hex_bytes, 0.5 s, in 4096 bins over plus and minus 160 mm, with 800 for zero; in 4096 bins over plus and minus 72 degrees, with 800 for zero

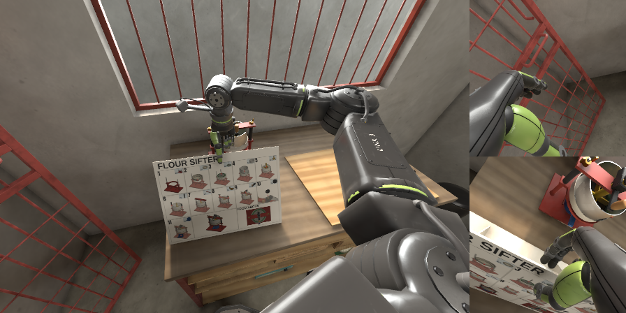R -50 390 425, 5 88 -46, -9 47 88, 29, tips 15 25 124, 22 69 126, 6 69 125, -10 41 61, -22 39 55. L -472 226 55, 0 100 1, 63 1 -77, 96, tips 15 12 123, 21 -106 124, 4 -106 125, -13 -107 122, -28 -104 102. Base. Head -29 42. Camera 641, 0 67 74, 100 0 0

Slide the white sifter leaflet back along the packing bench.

8017FE73B8008008008C280079A8018058717FE7FA8618018037FA827802801831800800800800800800000800800800800800800800800800800800800800800800800800800800800
